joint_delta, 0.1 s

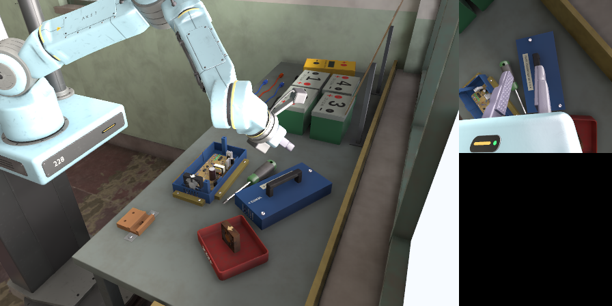R joints 148 -67 123 85 79 92 37, 722 128 163, 35 61 -71, 86 -50 0, 34. Torso joints 580. Camera 916 -495 582, -39 73 -56, 89 45 -4

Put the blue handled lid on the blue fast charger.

R499487502491513494504500
